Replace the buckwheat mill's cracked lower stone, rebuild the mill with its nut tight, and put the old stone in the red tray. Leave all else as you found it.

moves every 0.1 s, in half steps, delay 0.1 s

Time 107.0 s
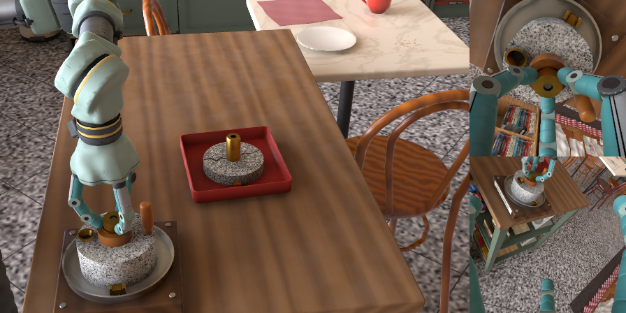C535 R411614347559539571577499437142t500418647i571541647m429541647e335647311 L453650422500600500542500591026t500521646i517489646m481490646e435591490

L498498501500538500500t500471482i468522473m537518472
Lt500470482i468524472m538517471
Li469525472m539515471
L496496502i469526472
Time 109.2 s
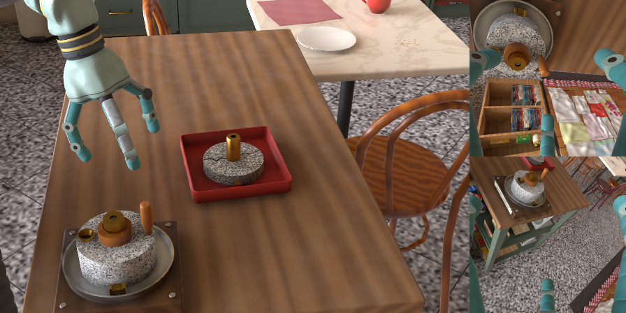C535 R411614347558539571577499437142t500418647i571541647m429541647e335647311 L459625437532594487558492581110t500563647i554468647m446469647e432580514

L525460594472486442500
L521464585476486450500
L516470570480490459500
L509480547486494471500
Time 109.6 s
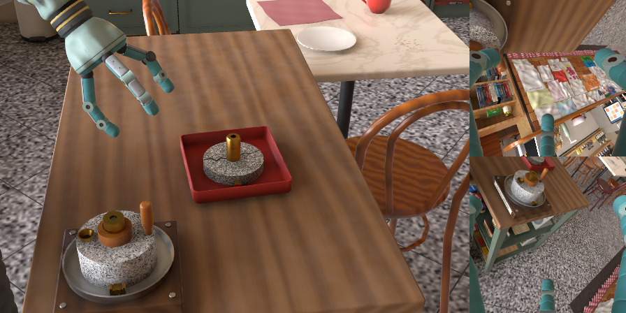C535 R411614347558539571577499437142t500418647i571541647m429541647e335647311 L464617453563574476547488587110t500563647i554468647m446469647e427586536

L503488525
L501494511497498495500
hold
hold
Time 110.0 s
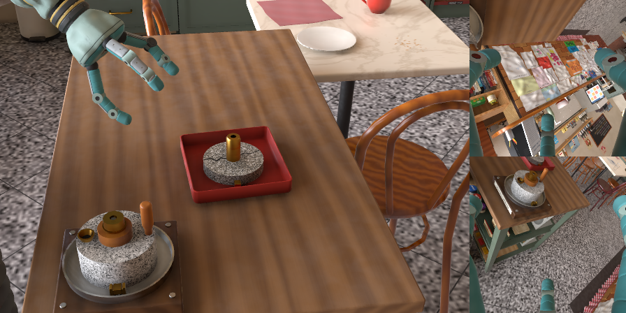C535 R411614347559539571577499437142t500418647i571541647m429541647e335647311 L466615458572564474543488589110t500563647i554468647m446469647e425589543

hold
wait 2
L499500503
hold
hold
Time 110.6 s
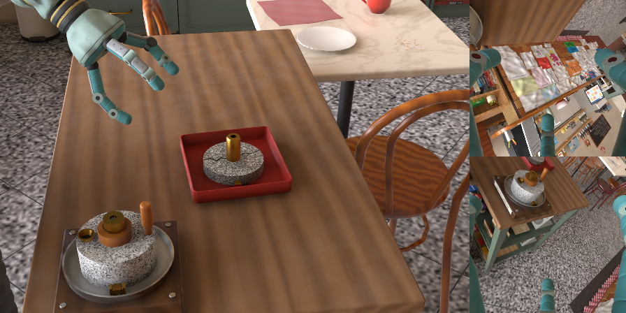C535 R411614347559539571577499437142t500418647i571541647m429541647e335647311 L466615458572564474543488589110t500563647i554468647m446469647e425589543

hold
hold
hold
hold
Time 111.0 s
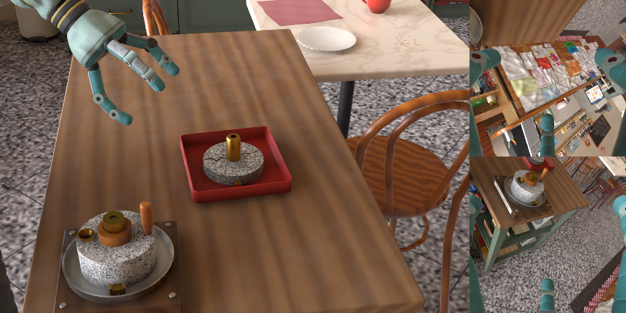C535 R411614347559539571577499437142t500418647i571541647m429541647e335647311 L466615458572565474543488589110t500563647i554468647m446469647e425589543

hold
hold
hold
hold
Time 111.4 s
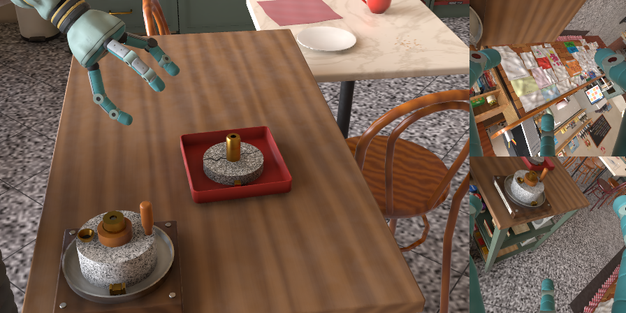C535 R411614347559539571577499437142t500418647i571541647m429541647e335647311 L466615458572565474543488589110t500563647i554468647m446469647e425589543

done
